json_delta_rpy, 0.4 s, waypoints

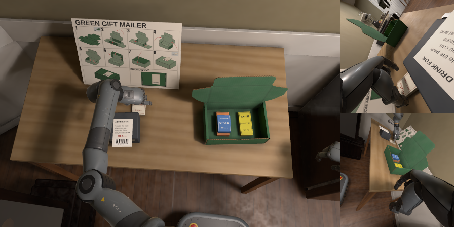R 414 -291 147, -1 0 -100, 57 82 0, 23, tips 17 19 124, 26 74 125, 6 44 74, -13 40 67. L 610 422 47, 31 -3 -95, -11 99 -6, 54, tips 16 0 123, 28 -95 125, 6 -44 74, -13 -40 66. Base. Camera 145 216 1213, 34 5 -94, 12 -99 -2

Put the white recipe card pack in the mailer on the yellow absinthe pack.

{"right": {"position": {"x": -0.1, "y": -0.3, "z": -0.1}, "thumb": {"thumb_x": 0.1, "thumb_y": 0.1, "thumb_z": 0.0}, "index": {"index_x": 0.0, "index_y": -0.3, "index_z": 0.0}, "middle": {"middle_x": 0.0, "middle_y": -0.1, "middle_z": -0.2}, "ring": {"ring_x": -0.1, "ring_y": -0.1, "ring_z": 0.0}}, "left": {"position": {"x": 0.1, "y": -1.1, "z": -7.3}, "rotation": {"roll": 0.0, "pitch": 0.0, "yaw": -0.5}, "grip": 0.51, "thumb": {"thumb_x": 0.9, "thumb_y": -4.5, "thumb_z": 0.1}, "index": {"index_x": -0.1, "index_y": 5.3, "index_z": 0.0}, "middle": {"middle_x": 0.0, "middle_y": -0.1, "middle_z": 0.2}, "ring": {"ring_x": -0.1, "ring_y": 0.1, "ring_z": 0.3}}}
